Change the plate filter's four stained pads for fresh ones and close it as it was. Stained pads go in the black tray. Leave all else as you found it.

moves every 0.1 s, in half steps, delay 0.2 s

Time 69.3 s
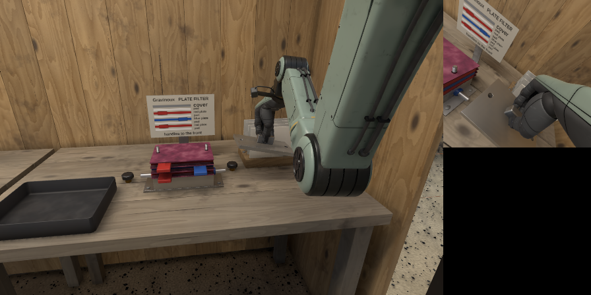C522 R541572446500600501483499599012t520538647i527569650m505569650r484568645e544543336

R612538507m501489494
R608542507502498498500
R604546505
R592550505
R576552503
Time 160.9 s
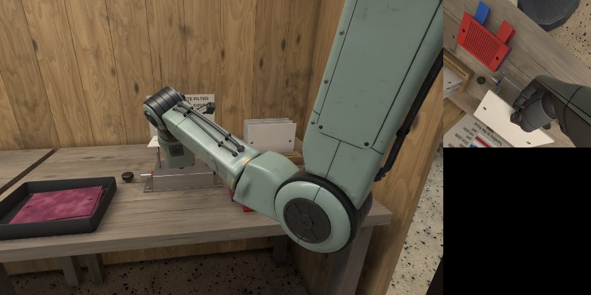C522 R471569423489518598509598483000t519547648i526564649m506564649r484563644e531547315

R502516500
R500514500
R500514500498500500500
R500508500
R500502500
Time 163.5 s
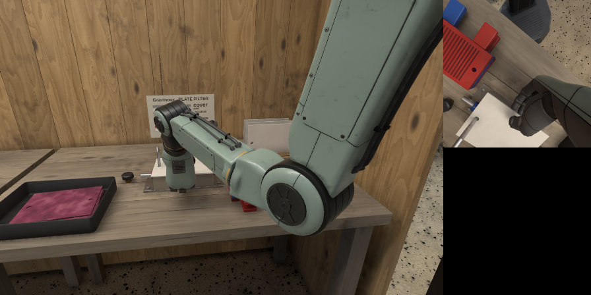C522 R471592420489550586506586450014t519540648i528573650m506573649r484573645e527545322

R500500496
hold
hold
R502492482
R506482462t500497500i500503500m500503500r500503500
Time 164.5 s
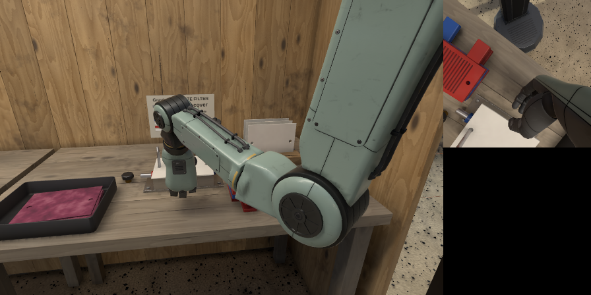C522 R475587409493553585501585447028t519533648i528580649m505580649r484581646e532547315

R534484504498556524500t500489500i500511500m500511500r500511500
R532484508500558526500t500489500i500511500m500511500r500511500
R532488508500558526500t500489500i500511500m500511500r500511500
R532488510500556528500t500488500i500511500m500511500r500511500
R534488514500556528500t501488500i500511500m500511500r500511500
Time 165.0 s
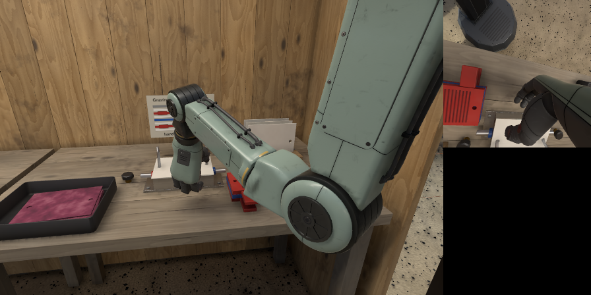C522 R486583410523555580458580457063t519515648i528598650m505598649r484599646e534547315

R534490514500558526500t501488500i500511500m500511500r500511500
R534490514500558528500t500489500i500511500m501511500r500511500
R536490516500556528500t500489500i499510500m501511500r500511500
R538492516500556528500t500490499i500510499m500511500r500510500
R536494516500556528500t500490498i500510498m500511499r500510498
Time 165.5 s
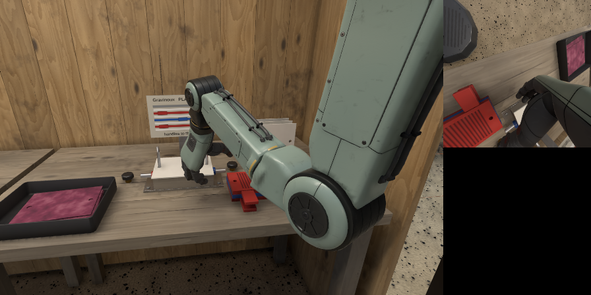C522 R496580413546566560422562490100t519497648i528616650m505615650r484616646e535547316

R538494518500556528500t500490497i500510497m500510498r500510497
R538494518500554528500t500493497
R538496518500554530500
R540498518500556530500m500501499
R542500518500556530500
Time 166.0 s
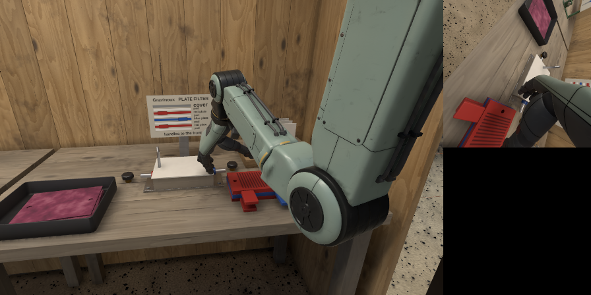C522 R507579417550580532415539535115t520483645i527630647m505630648r484631643e536547317

R542502518502554530500
R542504516502554530500
R540506516502554532500
R540508516502554532500
R542512514502554532500
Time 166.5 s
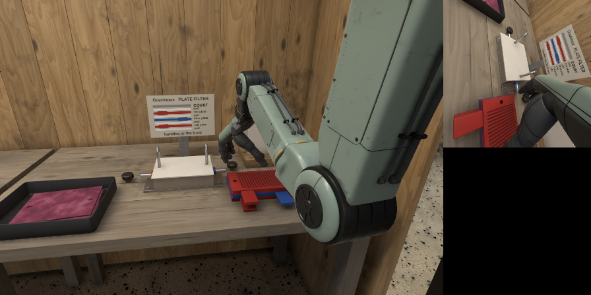C522 R518580421534594509437516576115t519482645i527630647m505631647r484631643e539547316

R542518514502552532500
R538526514502546528500
R532532512504538524500
R522536506504526516500
R512536502502514508500
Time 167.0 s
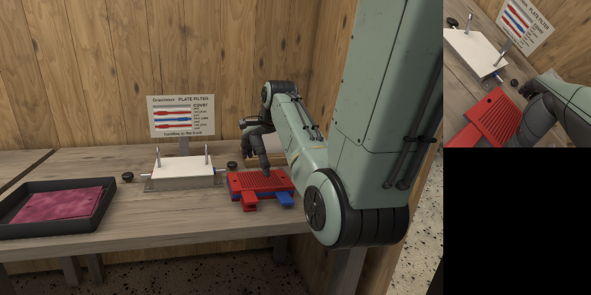C522 R528586425506600499478502597115t519482645i527630647m505631647r484631643e540547312

R506522502500506502500
hold
hold
hold
R500512498502500500500
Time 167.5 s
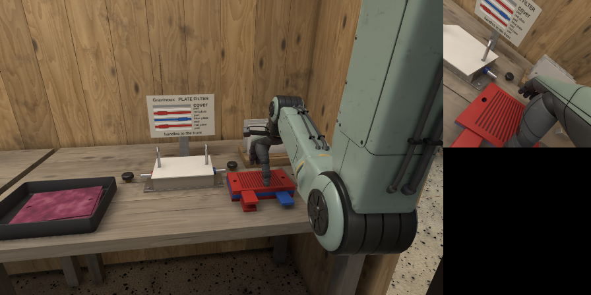C522 R530592426500600500488500599115t519482645i527630647m505631647r484631643e541547311

R500524498
R500528498502500500500
R500524498
R500520498
R500514500
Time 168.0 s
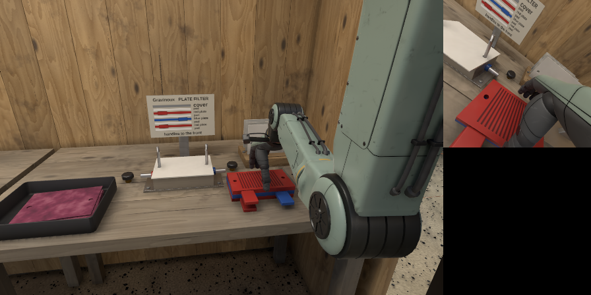C522 R530597425500600501488499599115t519482645i527630647m505631647r484631643e541547309

hold
hold
Rt500501501i500497502m500499501r500497501
Rt500505503i500493503m500495503r500494502
Rt500508504i500490503m500492503r500491502
Rt500511503i500489502m500490502r500490502
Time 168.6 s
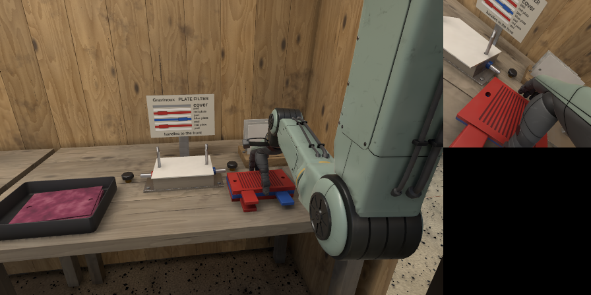C522 R530599425500600501488499599115t519482645i527629647m505630648r484630643e541547309

Rt500501500i500501500m500489500r500493501
Rt500508503i500495502m500499500r500498501
Rt500525506i500487503m500498501r500498500
Rt500540507i499478504m500494501r500496501
Rt501543506i499476504m500490501
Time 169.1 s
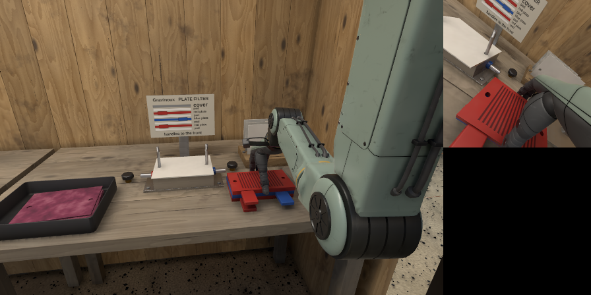C522 R530599425500600501488499599115t520484646i527623650m505622650r484622645e541547310

Rt501543506i499475503m500488500r500494501
Rt500541506i500474503
Rt499541506r501494501
Rt498542505r501494501
hold
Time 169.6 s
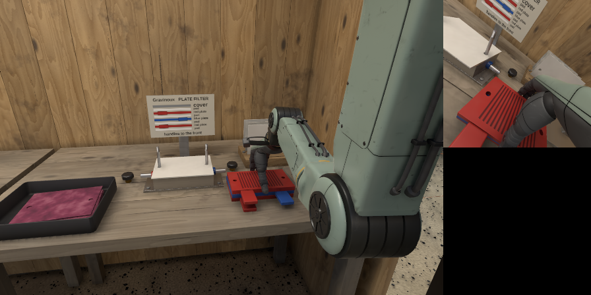C522 R530599425500600500488500599115t521487647i527622649m505622650r483622645e541547310

hold
R500492498
R500478498
R500458500
R496440500
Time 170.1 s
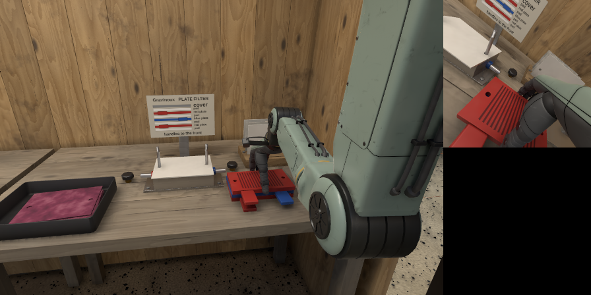C522 R530598425500600501488499599115t519487647i527621650m505622650r484622645e541548309

R476420500
R454408497
R432412499
R414424501
R400438507
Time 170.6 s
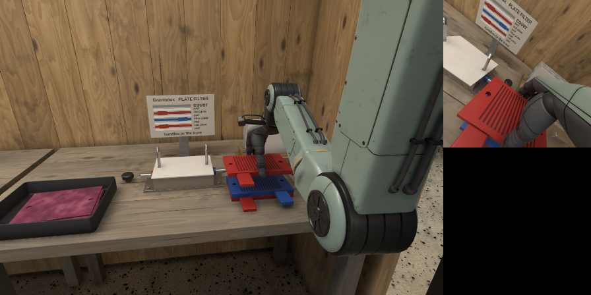C522 R523579425500600502488498599115t519487647i527621650m505622650r484622645e540547313

R394450515
R392464521
R390476527498498502500
R390486533
R394494539498500500500
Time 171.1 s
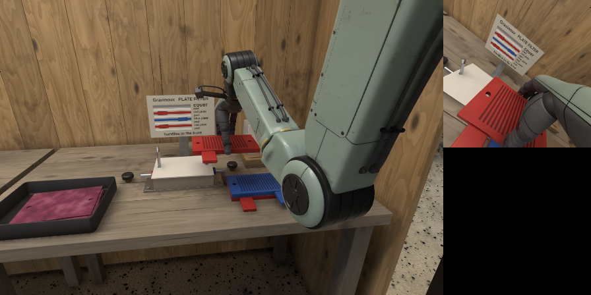C522 R495565428500600501488499599115t519487647i527621650m505622650r484622645e531545328

R404502543
R420508541
R444512531
R468508522
R488504510
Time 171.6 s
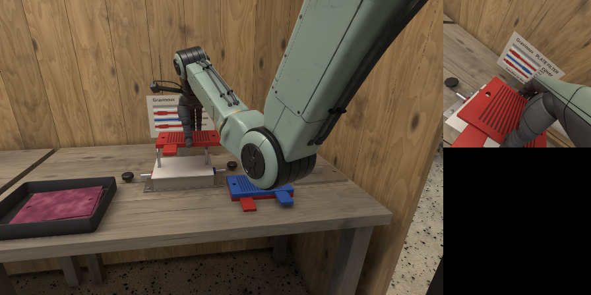C522 R468566439501600499488501599115t519487647i527621649m505622650r484622645e518538342

hold
hold
hold
hold
hold
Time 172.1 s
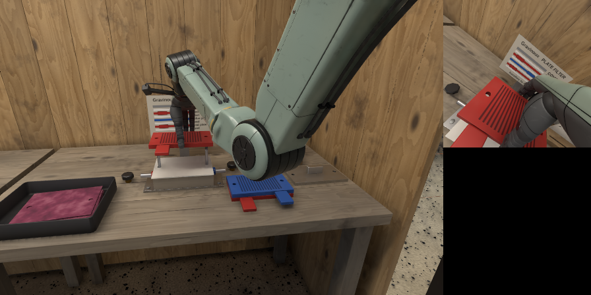C522 R466567441500600500487500599115t519487647i527621650m505622650r484622645e517538343

R502506500
R500514500498500498500
R500516500
R500512500
R500514498
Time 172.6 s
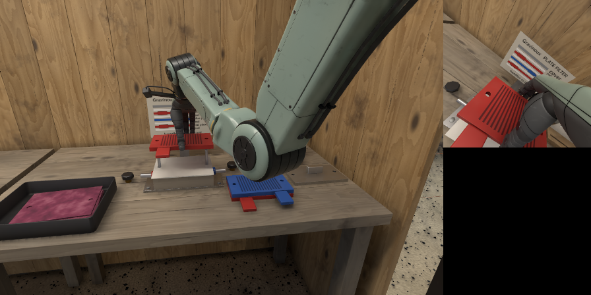C522 R466570441501600499487501599115t519487647i527621649m505622650r484622645e517538343

R500510498
R500504500
hold
hold
hold
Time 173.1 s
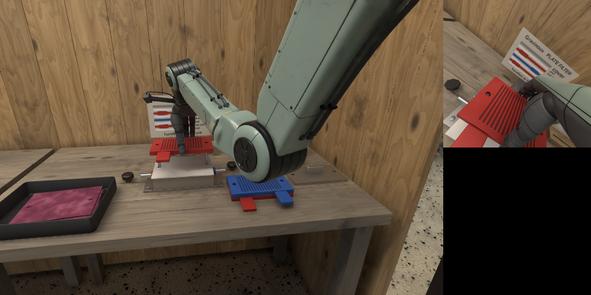C522 R466573441501600499488501599115t519487647i527621649m505622650r484622645e518538342

R500512498
R500528498
R500544498
R500550500
R500552498
R500544498
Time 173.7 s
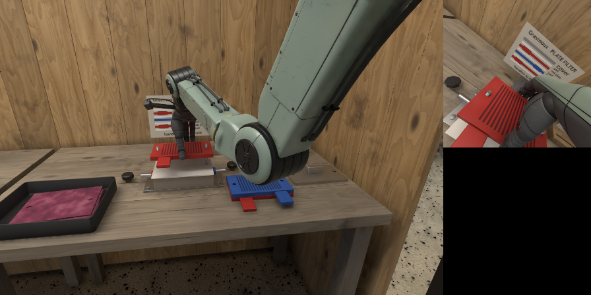C522 R466580441501600499487501599115t519487647i527621649m505622650r484622645e519539340

R500530498
R500518500t499531505i499482503m501492501r500496501
R500508500t499510503i500494502m500497501r500499500
Rt501500500i500501500m500501500r500501500
Rt500499500
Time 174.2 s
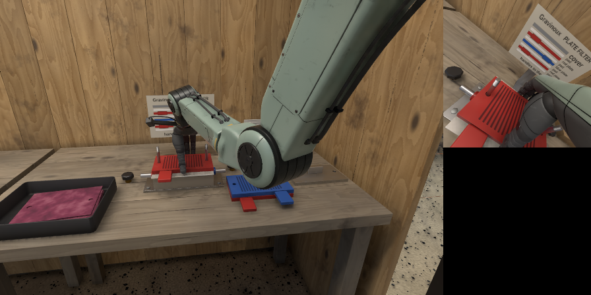C522 R466589441501600500488500599115t519487647i527621649m505622650r484622645e519540339

R500504500m500501500r500501500
Ri500501500m500502500r500501500
Rt500498499m500504500r500503500
Rt500494496i500508497m500510497r500508497
Rt500492495i500508496m500512496r500509497
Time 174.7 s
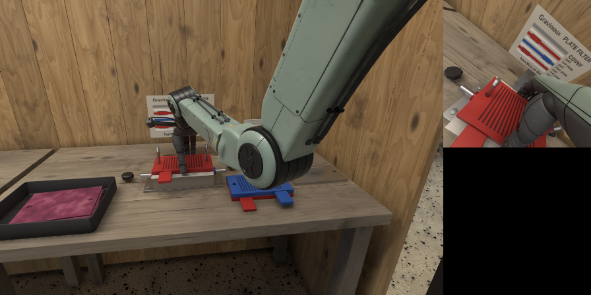C522 R465590441501600500488500599115t519484647i527624649m505623649r484624645e520540339

Rt500496497m500511495
Rt500501500i500502498m500503498r500503499
R500496500t501502501m500498500
R500480498t500502501m500497502
R502460500i500500501m500498501r500497501
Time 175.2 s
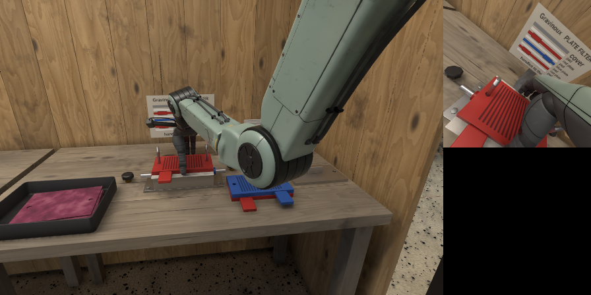C522 R466590441501600499487501599115t519480643i528632645m505635645r484633642e519540339

R506442504t500504503i500496503m500496503r500494503
R516430510t500507504i500492504m500493504r500491503
R542428522t500510504i500490504m500490503r500489502
R568432535t500512502i500489502m500489501r500489501
R586444545500500500500t500511501i500491501m500489500r500490500
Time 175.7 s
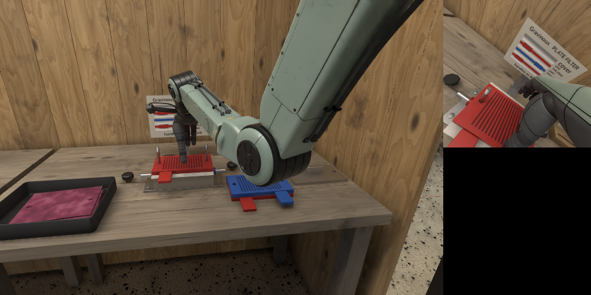C522 R468576442501600500487501599115t520485647i528626648m505628649r484626645e520539342

R597456551502500500500t500506500i500491500m500489500r500490500
R603470553508500500500i500491500m500489500r500490500
R603478553514500502500t500503500i500490500m500489500r500489500
R605484549518500502500t500507500i500490500m500489500r500489500
R607488549520502502500t500510500i500490500m500489500r500489500
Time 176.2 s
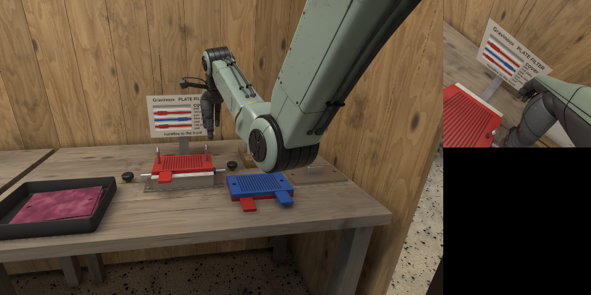C522 R494563456500600504487497599094t520497648i527610650m505610649r484609645e528538348

R607492551520502502500t500511500i500489500m500489500r500489500
R607496553520500502500t500511500i500489500m500489500r500489500
R605500553522500502500t500511500i500489500m500489500r500489500
R603502549520500502500t500511500i500489500m500489500r500489500
R600504545518500502500t500511500i500489500m500489500r500489500
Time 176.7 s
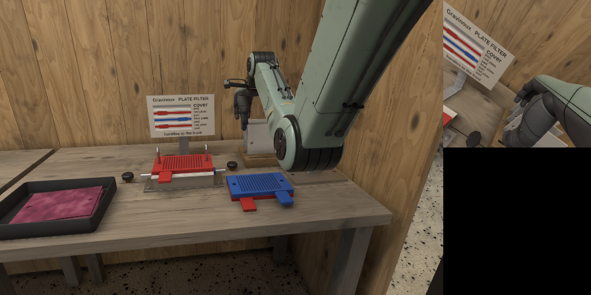C522 R523561471497598522488478597062t520512648i527593650m506593649r484591645e539538349

R590506543514500502500t500511500i500489500m500489500r500489500
R564510531508502500500t500510500i500489500m500490500r500495500
R540510520t500510500i500494500m500496500r500496500
R516508508502500500500t500510500i500496500m500497500r500498500
Rt500501500i500497499
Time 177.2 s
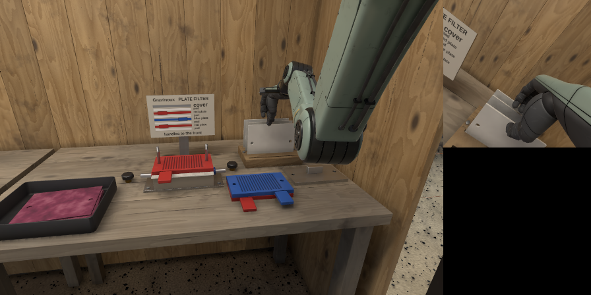C522 R546562483495594533488467594029t520528649i527576650m506576650r484576645e547536353

Rt501511497i500491498m500494499
Rt500501500i500499500m500499500
R500500500t499503501i500502501
R500506500t499500502
R500518498t500507498i500497498m500498499
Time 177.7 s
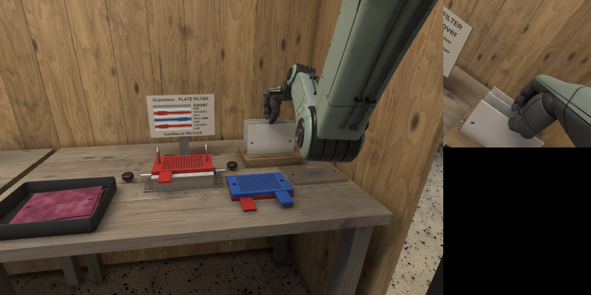C522 R548563483495594534488466593015t520537648i527570649m506572649r484575645e547536353

R498526494t500502500i500501500m499500500
R498526494502502498500m500501500
R500524496t500500501i500500501m500499501r500497500
R500518498500500500500t500504500i500496500m500496500r500495500
R500510500t500505500i500495500m500496500
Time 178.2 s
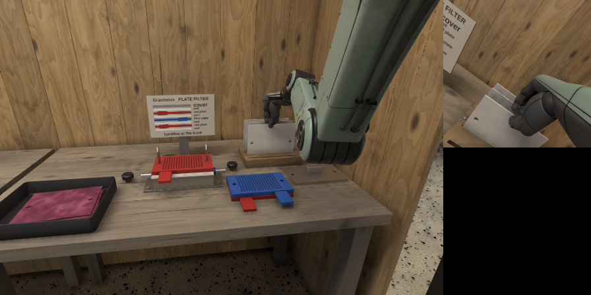C522 R548568483496594534489465593015t519539649i527573650m505573649r484574645e547537351

R500504500t500505500i500495500m500495500r500495500
Rt500504500i500495500m500496500r500495500
Rt500504500i500495500m500495500r500495500
Rt500499500i500495500m500495500r500500499
Rt500505499i500497499m500499500r500499499
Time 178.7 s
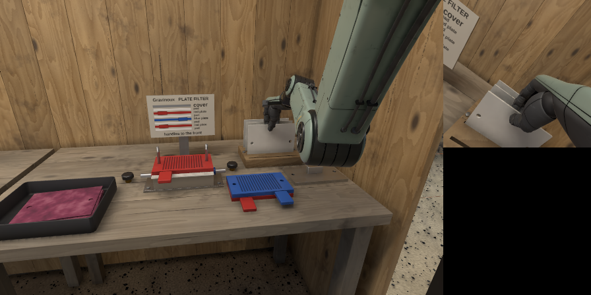C522 R548570483496594534488465593003t520545649i527566650m505567650r484567646e547537351

Rt502520493i499490496m500497498r500497499
Rt504533486i499484493m501494496r501497499
Rt505536483i499480491m501491495r501495498
Ri499480490
Rt504535483i496479490m500490495
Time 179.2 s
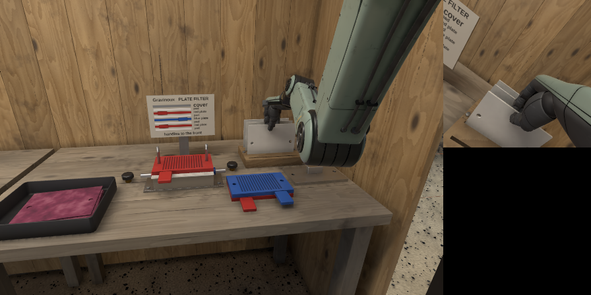C522 R548570482496594534488466593000t520547648i528565650m505565650r484567645e547537351

R500496502496500500500
R498492504486500498500t500536483
R498484506476500498500
R498474506470500498500i489479490
R500464506470500496500
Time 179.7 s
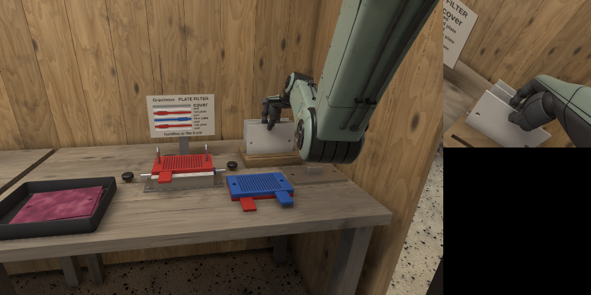C522 R548570483497596527488473596000t524546649i537563650m505564649r484566645e547534356

R500456502478500498500
R498446498488498498500
R496438496
R488438486500494494500
R474446470500484488500
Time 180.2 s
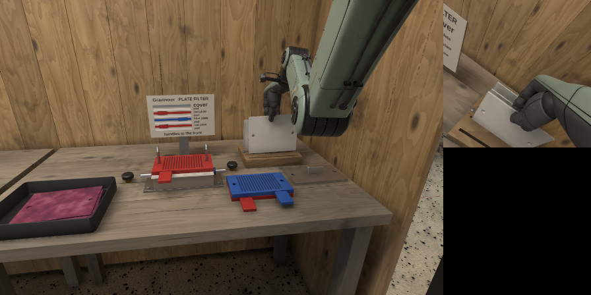C522 R547558483500600507487493599000t519547648i527564650m505564649r484564644e547527367

R460460458498474478500
R451474451498464468500
R445486449498456462500
R449492451500452460500
R451496453500450460500
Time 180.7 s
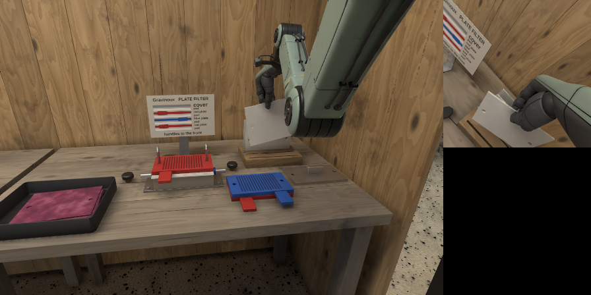C522 R539546473518598510464497593000t519547648i527564650m505564649r484564644e541530364

R450500455500450460500
R450502455500452460500
R449504453500452460500
R449506453500452460500
R450506455500452460500
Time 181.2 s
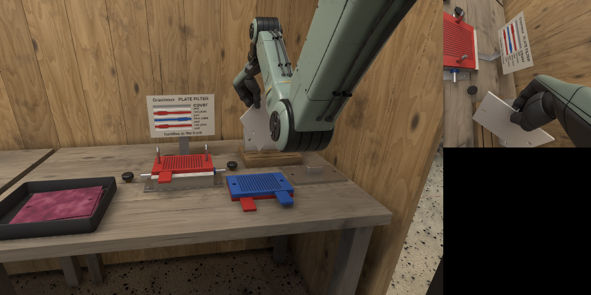C522 R526545461546585527428517568000t519547648i527564650m505564649r484564644e533535355

R450508455500452460500
R450508457502452462500t506535483r500498499
R452508457502452462500
R452510457502452460500
R452512457504452460500
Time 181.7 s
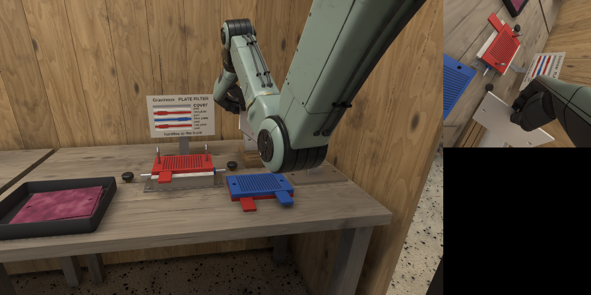C522 R513546449556564553417547531000t519547648i527564650m505564649r484564644e528539344

R452514459504452462500
R454514461504452462500
R454514463504452460500
R454516463504454460500
R454516463504454460500
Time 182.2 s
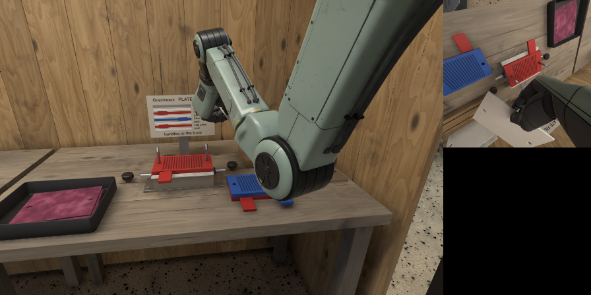C522 R499549439544541580434575498000t519547648i527564650m505564649r484564644e526543331

R456518466506452462500
R456518468506452462500
R456520470506454460500
R454526469506454460500
R450532471506456464500
